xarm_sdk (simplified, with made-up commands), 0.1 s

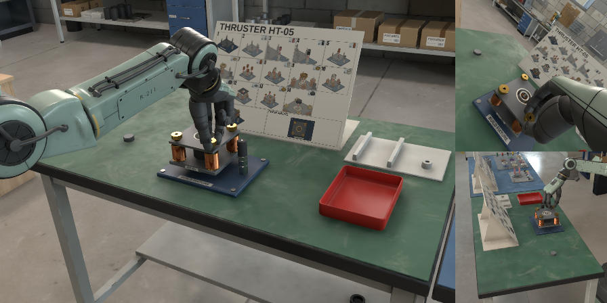R 612 94 110, 0 0 -100, 86 52 0, 15, tips 20 40 148, 31 74 150, 7 75 150, -13 49 74. Base. Camera 18 -589 565, 60 64 -47, 71 -71 -5
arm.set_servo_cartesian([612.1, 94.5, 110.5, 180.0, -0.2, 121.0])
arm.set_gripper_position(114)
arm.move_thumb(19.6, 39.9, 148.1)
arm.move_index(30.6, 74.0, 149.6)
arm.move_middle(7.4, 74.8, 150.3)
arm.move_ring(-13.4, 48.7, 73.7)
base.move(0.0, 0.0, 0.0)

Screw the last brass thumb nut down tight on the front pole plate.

arm.set_servo_cartesian([612.5, 94.6, 111.4, 179.6, 0.1, 106.9])
arm.set_gripper_position(5)
arm.move_thumb(21.0, 54.9, 143.1)
arm.move_index(28.9, 65.3, 146.8)
arm.move_middle(7.1, 64.3, 146.3)
arm.move_ring(-13.4, 49.2, 71.6)
